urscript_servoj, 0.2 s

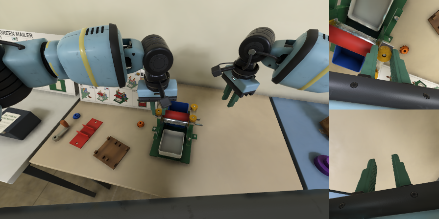R joints 107 48 -82 99 -93 95 -52, 514 -260 971, 0 0 -100, 98 22 0, 28. L joints 118 13 -96 92 95 -85 78, 473 2 974, 0 0 -100, 2 100 0, 22. Torso joints 440. Base. Head -3 50. Camera 172 -4 1346, 64 -3 -77, -5 -100 0
servoj([1.8737, 0.8347, -1.4261, 1.7315, -1.6228, 1.6577, -0.9032]) # right
rq_move(191) # right
servoj([2.0635, 0.2237, -1.6671, 1.6043, 1.6601, -1.4914, 1.3556]) # left
rq_move(203) # left
set_torso([0.440])
set_base([0.000, 0.000, 0.0000])
set_head([-0.0495, 0.8802])

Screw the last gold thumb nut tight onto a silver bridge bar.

servoj([1.8710, 0.8343, -1.4274, 1.7313, -1.6239, 1.6559, -0.9032]) # right
servoj([2.0527, 0.2239, -1.6559, 1.6027, 1.6522, -1.5011, 0.8670]) # left
rq_move(254) # left
set_base([0.000, 0.000, -0.0001])
